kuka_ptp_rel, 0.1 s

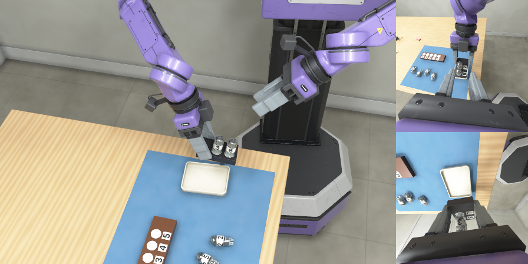R joints 99 64 78 93 -48 -82 -39, 558 -288 114, 14 35 -93, -99 7 -12, 54. L joints 122 5 58 78 -5 -36 123, 541 -171 241, 11 -75 -65, -97 6 -24, 34. Torso joints 750. Camera 1299 -220 1019, -65 -8 -76, -8 100 -3

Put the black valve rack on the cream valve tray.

R: PTP_REL {A1 -1.46, A2 -0.89, A3 0.05, A4 -3.07, A5 2.83, A6 -0.42, A7 -2.74}
R: GRIP(43.5)
L: PTP_REL {A1 0.10, A2 0.17, A3 -0.01, A4 0.26, A5 -0.03, A6 0.12, A7 -0.04}
